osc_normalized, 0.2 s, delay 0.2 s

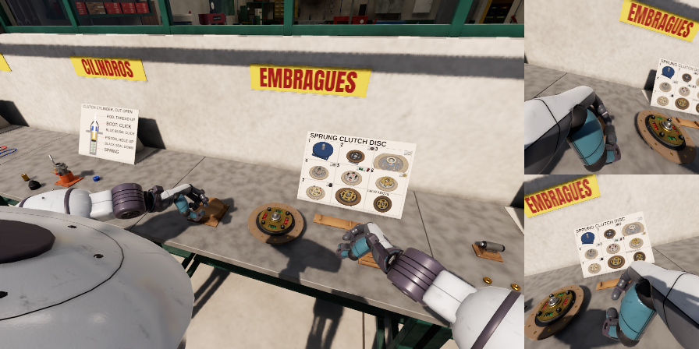R 624 -288 121, 27 65 -71, 92 -39 0, 8, tips 24 38 133, 26 78 136, 8 54 93. L 670 175 121, 14 -69 -71, -98 -19 -1, 8, tips 24 -38 133, 26 -79 136, 9 -54 93. Base. Camera 113 -175 704, 80 20 -57, 23 -97 -2

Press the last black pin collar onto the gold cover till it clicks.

[0.000, 0.000, 0.000, 0.000, 0.000, 0.000, 0.86, 0.000, 0.000, 0.000, 0.000, 0.000, 0.000, 0.000, 0.000, 0.000, -0.001, 0.004, 0.005, 0.000, 0.000, 0.000, 0.86, 0.000, 0.000, 0.000, 0.000, 0.000, 0.000, 0.000, 0.000, 0.000, 0.000, 0.000, 0.000]
